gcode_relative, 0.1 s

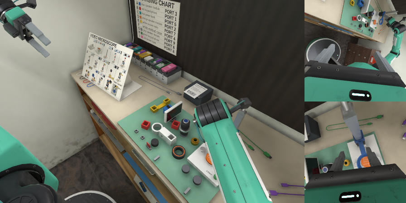R 562 -487 169, 55 -19 -81, -44 -89 -9, 59. L 405 144 406, 13 -64 -76, -17 -77 62, 110. Camera 132 -470 651, 62 40 -68, 52 -85 -3

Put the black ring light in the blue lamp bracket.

T1 G91 G1 X-12.7 Y23.0 Z-2.6 A3.9 B3.3 C-5.2 S71.1
